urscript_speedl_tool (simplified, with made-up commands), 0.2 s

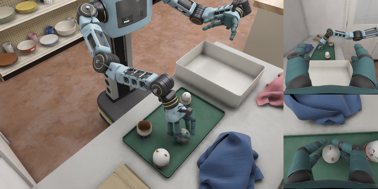R 154 748 493, 43 79 -44, -72 0 -70, 10, tips 19 -16 127, 19 10 126, -19 30 131, -19 -28 131. L 326 535 896, -68 7 -73, -73 3 68, 112, tips 19 66 131, 19 -66 131, -19 -66 131, -19 66 131. Camera 1589, -2 72 69, 100 2 0

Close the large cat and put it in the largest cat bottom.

right: speedl(in_tool([0.015, -0.005, -0.028, 0.00, 0.00, 0.00]), a=5)
right: rq_move(171)
right: set_thumb([0.000, -0.030, 0.012])
right: set_index([0.000, 0.049, 0.015])
right: set_middle([0.000, 0.036, 0.013])
right: set_ring([0.000, -0.048, 0.019])
left: speedl(in_tool([0.000, 0.000, 0.000, 0.00, 0.00, 0.00]), a=5)
left: rq_move(0)
left: set_thumb([0.000, 0.000, 0.000])
left: set_index([0.000, 0.000, 0.000])
left: set_middle([0.000, 0.000, 0.000])
left: set_ring([0.000, 0.000, 0.000])
